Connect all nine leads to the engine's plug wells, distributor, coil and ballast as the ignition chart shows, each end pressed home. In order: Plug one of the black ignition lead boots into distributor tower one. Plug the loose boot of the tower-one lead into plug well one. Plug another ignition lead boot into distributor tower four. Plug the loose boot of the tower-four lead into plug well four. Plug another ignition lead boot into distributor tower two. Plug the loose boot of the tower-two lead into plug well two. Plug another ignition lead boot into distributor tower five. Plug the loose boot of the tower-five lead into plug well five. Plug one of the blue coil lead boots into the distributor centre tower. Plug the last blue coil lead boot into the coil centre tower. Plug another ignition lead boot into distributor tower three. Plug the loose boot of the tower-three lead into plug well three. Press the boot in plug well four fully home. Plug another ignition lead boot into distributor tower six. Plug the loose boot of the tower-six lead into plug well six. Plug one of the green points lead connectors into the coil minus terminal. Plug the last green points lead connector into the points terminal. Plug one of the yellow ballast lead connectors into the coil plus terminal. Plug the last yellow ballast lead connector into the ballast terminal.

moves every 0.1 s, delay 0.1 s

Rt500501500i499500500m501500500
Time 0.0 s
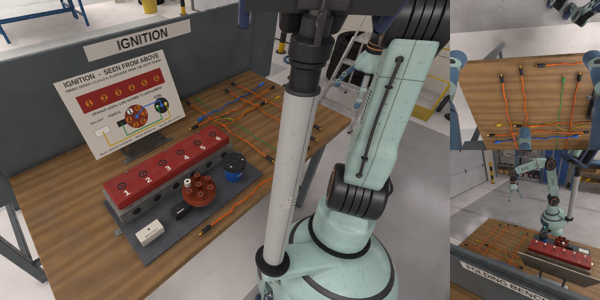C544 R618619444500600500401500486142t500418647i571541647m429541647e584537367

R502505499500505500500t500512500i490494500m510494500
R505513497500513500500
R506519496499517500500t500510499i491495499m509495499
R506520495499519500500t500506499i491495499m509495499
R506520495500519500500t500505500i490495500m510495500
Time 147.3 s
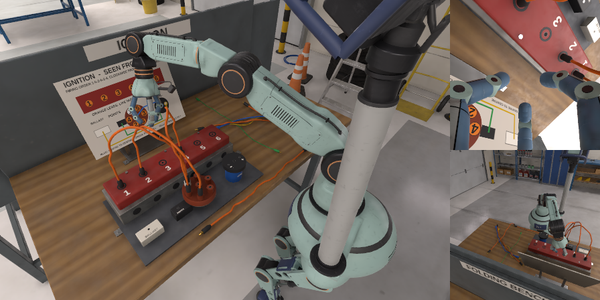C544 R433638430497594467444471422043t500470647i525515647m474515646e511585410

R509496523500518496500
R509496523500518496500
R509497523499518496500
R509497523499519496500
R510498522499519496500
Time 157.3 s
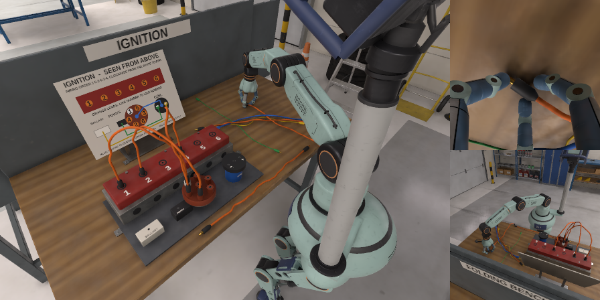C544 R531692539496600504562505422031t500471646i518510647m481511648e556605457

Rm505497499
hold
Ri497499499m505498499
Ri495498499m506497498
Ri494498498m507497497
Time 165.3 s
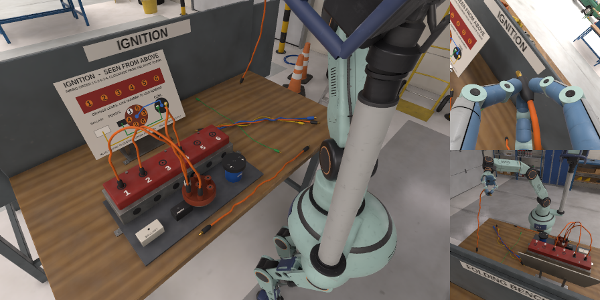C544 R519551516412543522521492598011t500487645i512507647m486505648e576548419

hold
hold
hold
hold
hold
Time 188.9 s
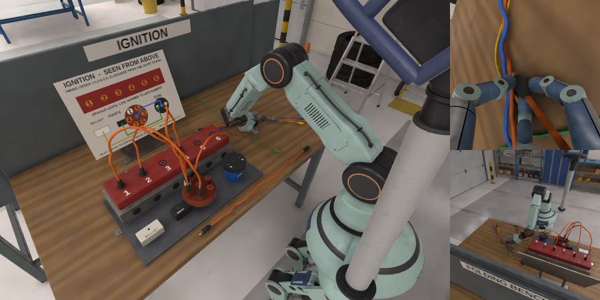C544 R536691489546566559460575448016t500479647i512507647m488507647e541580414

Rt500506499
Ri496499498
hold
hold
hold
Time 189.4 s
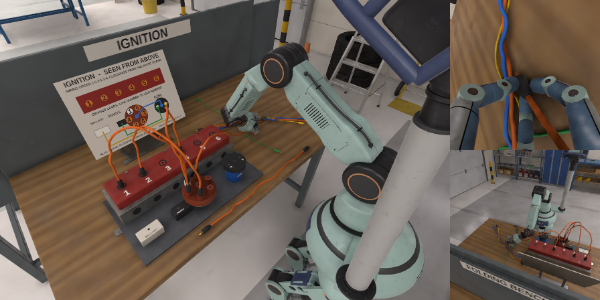C544 R536691489546566559460575448014t500483647i513508647m489508647e541580414

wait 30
R500492500t500502499i499498499m501498499
R499482500t500507497i492494496m508494496
R497472497499499500500t500513494i485490491m515490491
R493465493497498500500t500516492i481489488m519488488
R485463485494495501500
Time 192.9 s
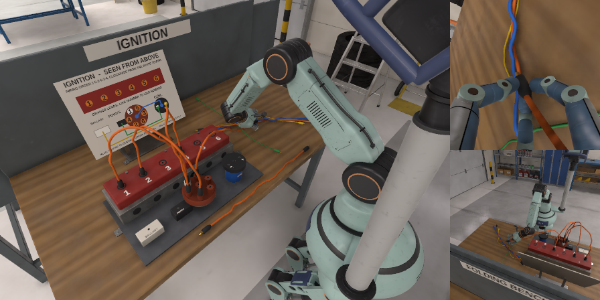C544 R536684489546566559460575447012t500484646i512507646m490507646e543575412

R478464477492492502500m517490488
R474467472490491502500
R472470469488490502500
R470472468488490502500
R469472469487490502500
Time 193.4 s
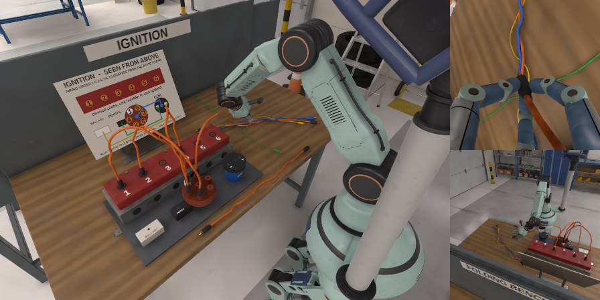C544 R524666476535576554467564431011t500485646i512507646m490507646e549560399

R468472471486490502500
R468472473485491502500
R467472475484492502500
R467472477483492503500
R468473477484491503500
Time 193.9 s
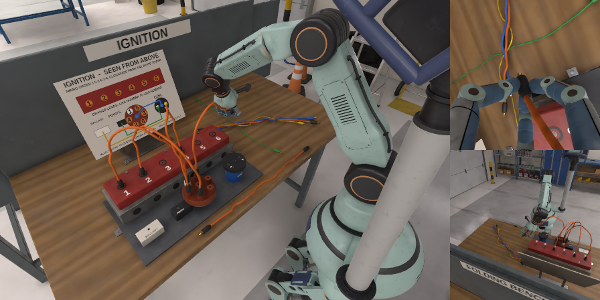C544 R504649458523591535480540410011t500485646i512507646m490506646e552553390

R469475478484491504500
R471480480484491504500
R473486482484491503500
R474491483484491503500
R476496485484491503500m517491489
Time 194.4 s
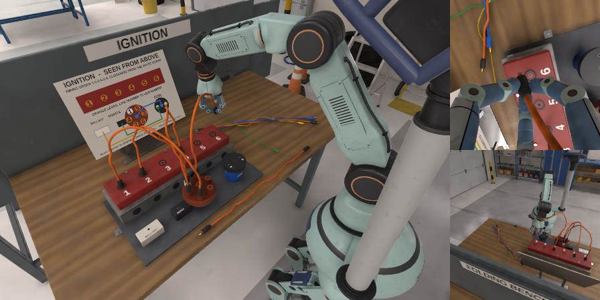C544 R488638446513599510495511401011t500485646i512507646m490506646e548556392

R478500486484491502500
R480503487484491502500
R481507487485491502500
R483513488486492503500
R487524488487493503500
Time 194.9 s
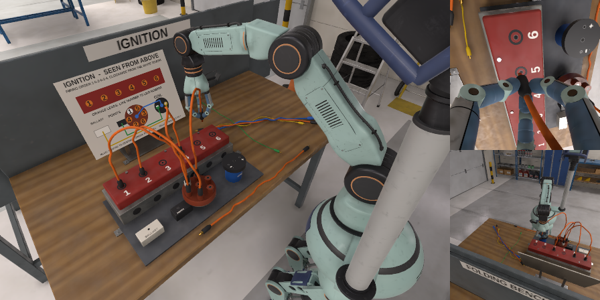C544 R478639438510598486511485402011t500485646i512507646m491507646e541565397

R492533489490494502500
R496534492495496501500
R499527495498499501500
R501516497
hold
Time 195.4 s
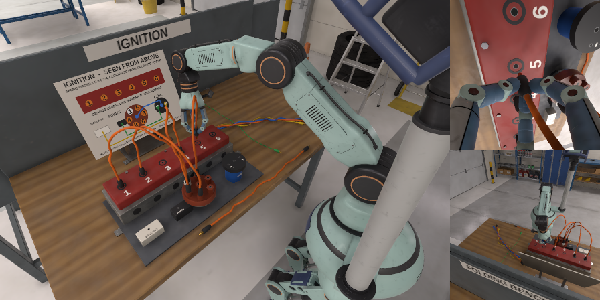C544 R473655433508595471520470407011t500485646i512507646m491507646e536573401

hold
hold
R499505500504500500500i481490488
R498509499507500501500
R499507498505500501500
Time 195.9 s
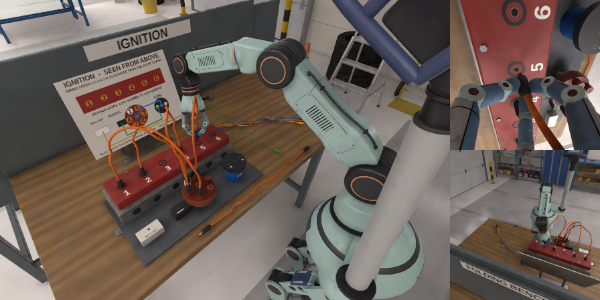C544 R473657433508597475520474406011t500485646i512507646m491507646e536572400

R500505499502500500500
R500504501
R500505501
R500506500
R500507499
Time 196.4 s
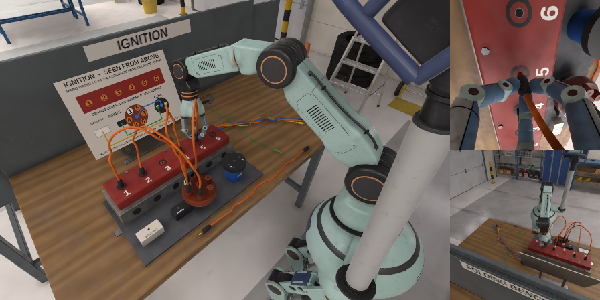C544 R473660433508597478520477405011t500485646i512507646m491507646e536572399

R500508500
R500509500
R500510500
R500511500
R500512500
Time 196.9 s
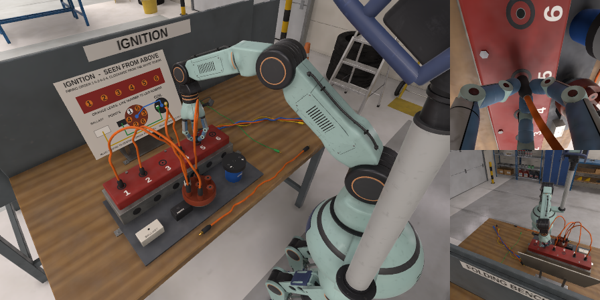C544 R473662433507597478520477405011t500485646i511508646m490507646e535573400

R500513500
R500510500i483488489m516488489
R500510499
hold
hold
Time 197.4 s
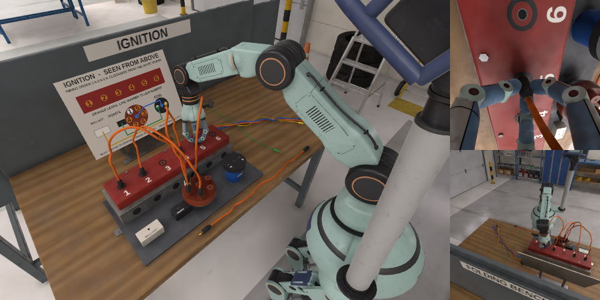C544 R473664433507597478520477405010t500486645i511509646m491508645e535573400

R500506499
R500503499
R500500499
R500498500
R500498500
hold
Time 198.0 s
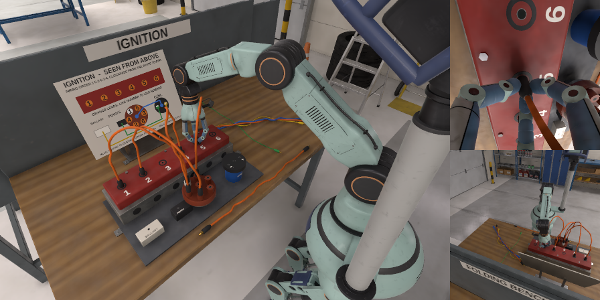C544 R473663433508597478520477405011t500485646i512508646m490507645e535573400

hold
Rt500507497i491494495m509494495
Rt500501500i499500500m501500500
Rt500498500i502501500m498501500
Rt500496500i503502500m497502500
Rt500495499i505502499m494503499
Rt500495500i505502500m493503500
Rt500497500i504501500
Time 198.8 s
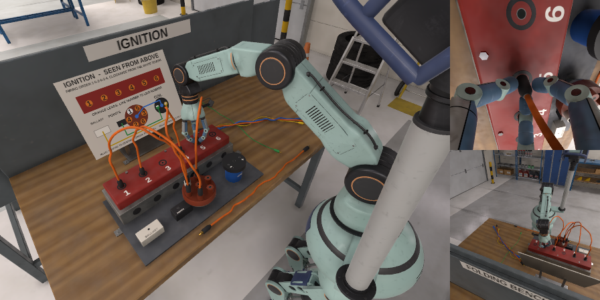C544 R473663433508597478520477405021t500480646i516511646m486510645e535573400

Rt500499501m497501501
R500497501
R499493503
R498487507
R497481510
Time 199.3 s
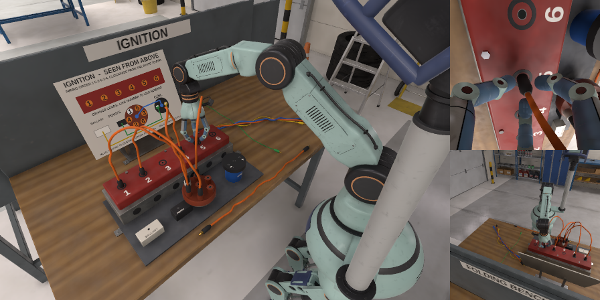C544 R473661433508597478520477405028t500478647i519511646m481512646e535573400

R497477512
R497476512
R497482509
R499492504
hold
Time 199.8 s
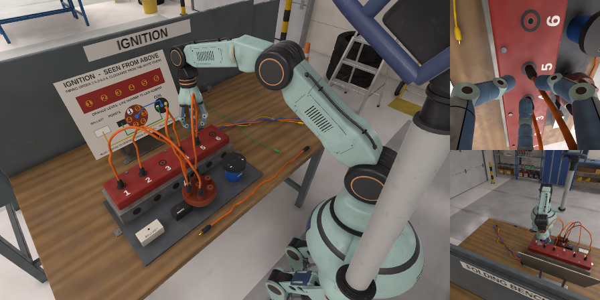C544 R471650439508597478520477405028t500478647i519511646m481512646e535575402

hold
hold
hold
R499501500
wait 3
R500487508500501500500t500492500i507503500m493503500
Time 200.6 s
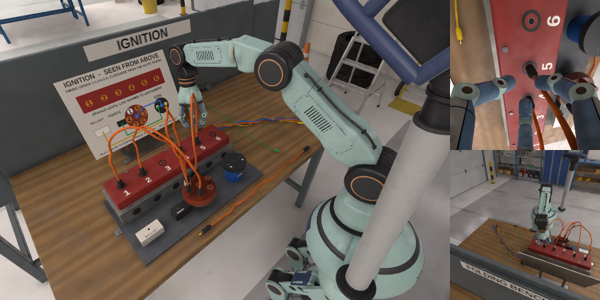C544 R471650439508597478520477405028t500478647i519511646m481512646e535575402

R502474518500504500500
R514472526501510499500
R526476530501515498500
R533481531501517498500
R537488530502518498500
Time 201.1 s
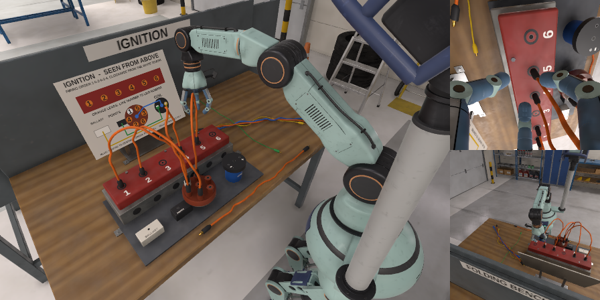C544 R479638451505597478503478402043t500470647i526514646m475514646e541574408

R539495530502518497500
R542499531501518496500
R544504531501517496500
R546508529501516496500
R546510526501515496500
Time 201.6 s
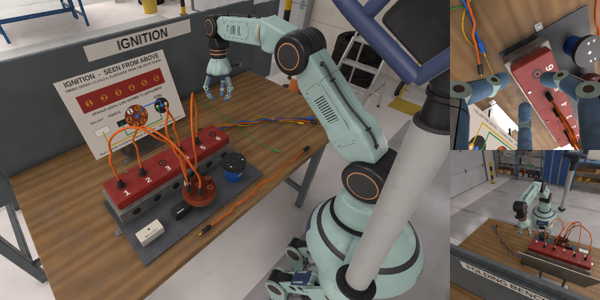C544 R499636466504598479473481406043t500470647i526514646m474515646e550569412

R546511526501515496500
R547512525501514496500
R548513523502514496500
R548512521502514496500
R549512520502513497500
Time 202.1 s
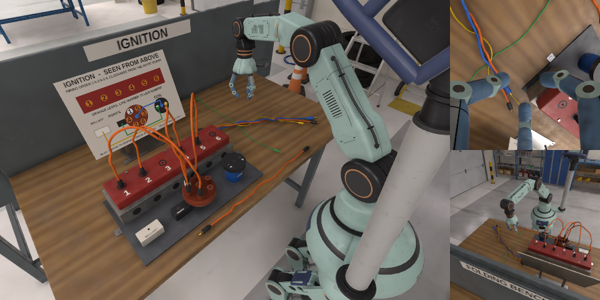C544 R524643480504598480446485417043t500470647i526514646m474515646e561566417

R550511519503513497500
R549510518504514497500
R549511518504514497500
R549511517504514497500
R550513517505515497500
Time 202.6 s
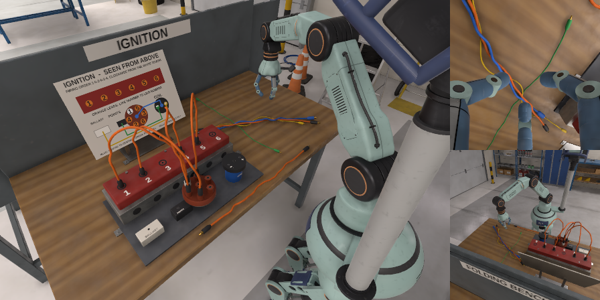C544 R554650492504599484424493436043t500470647i526514646m474515646e574564422

R550514517505515497500
R549517517505516498500
R547520516506516498500
R546523515506516498500
R545526514506516499500
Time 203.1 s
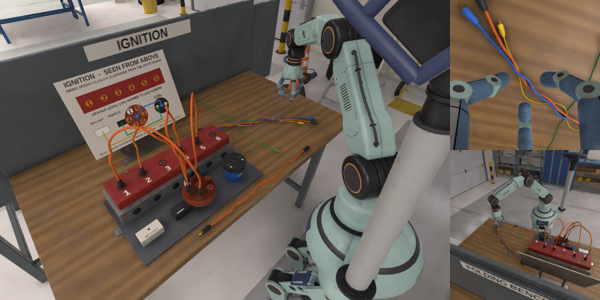C544 R579658500504600491409500458043t500470647i526514646m474515646e583565425

R544528512505516499500
R542531510505515499500
R538535508505513499500
R531537506504509499500
R520533503502505499500
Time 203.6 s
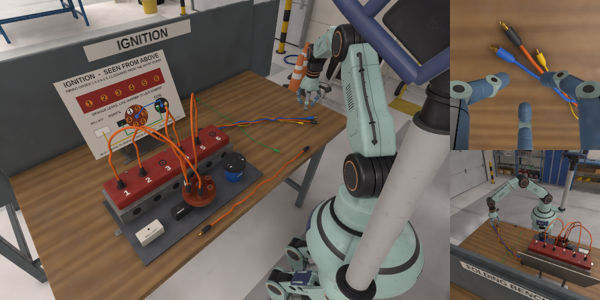C544 R602674507504600499401504486043t500470647i526514646m474515646e593571431

R511528501
R504516500
hold
hold
hold
